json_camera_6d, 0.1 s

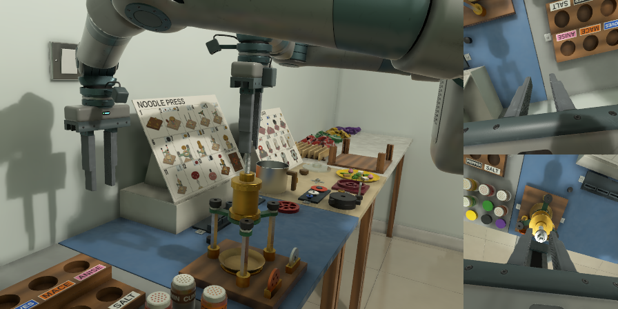R 35 -20 792, -5 97 22, 35 -19 92, 36. L -283 59 825, -5 97 22, -56 16 -81, 38. Base. Camera 449, 5 -97 -22
{"right": {"position": [0.035, -0.020, 0.792], "rotation": [-0.934, -0.124, 0.335, 0.354, -0.190, 0.916], "gripper": 0.036}, "left": {"position": [-0.283, 0.059, 0.825], "rotation": [0.826, 0.165, -0.539, -0.562, 0.159, -0.812], "gripper": 0.038}, "base": [0.000, 0.000, 0.000]}

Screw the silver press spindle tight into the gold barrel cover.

{"right": {"position": [0.035, -0.019, 0.791], "rotation": [-0.956, 0.019, -0.292, -0.288, -0.227, 0.930], "gripper": 0.036}, "left": {"position": [-0.283, 0.060, 0.825], "rotation": [0.826, 0.165, -0.539, -0.562, 0.159, -0.812], "gripper": 0.038}, "base": [0.000, 0.000, 0.000]}
